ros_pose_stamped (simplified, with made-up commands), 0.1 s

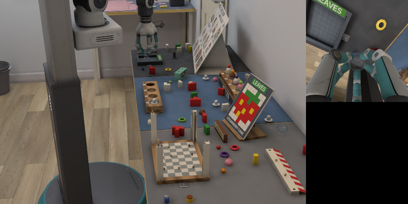R 357 168 101, -1 0 -100, -64 -77 0, 34, tips 0 -23 147, 23 -8 147, 15 21 147, -15 21 147, -24 -7 146. Base. Camera -279 -1761 756, 29 86 -42, 94 -34 -3
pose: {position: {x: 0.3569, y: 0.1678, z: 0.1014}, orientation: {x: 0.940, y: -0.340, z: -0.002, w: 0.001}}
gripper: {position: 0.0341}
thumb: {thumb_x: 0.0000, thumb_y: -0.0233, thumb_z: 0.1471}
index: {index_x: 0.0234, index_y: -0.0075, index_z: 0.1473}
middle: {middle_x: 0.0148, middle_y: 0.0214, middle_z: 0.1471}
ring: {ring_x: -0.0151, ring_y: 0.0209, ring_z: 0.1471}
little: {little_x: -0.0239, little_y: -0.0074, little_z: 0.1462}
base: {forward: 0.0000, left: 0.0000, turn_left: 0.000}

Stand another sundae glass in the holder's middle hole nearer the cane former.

pose: {position: {x: 0.3575, y: 0.1690, z: 0.1011}, orientation: {x: 0.940, y: -0.340, z: -0.002, w: 0.000}}
gripper: {position: 0.0194}
thumb: {thumb_x: 0.0000, thumb_y: -0.0156, thumb_z: 0.1440}
index: {index_x: 0.0114, index_y: -0.0035, index_z: 0.1413}
middle: {middle_x: 0.0088, middle_y: 0.0104, middle_z: 0.1411}
ring: {ring_x: -0.0082, ring_y: 0.0118, ring_z: 0.1427}
little: {little_x: -0.0149, little_y: -0.0034, little_z: 0.1422}
base: {forward: -0.0020, left: -0.0055, turn_left: 0.000}
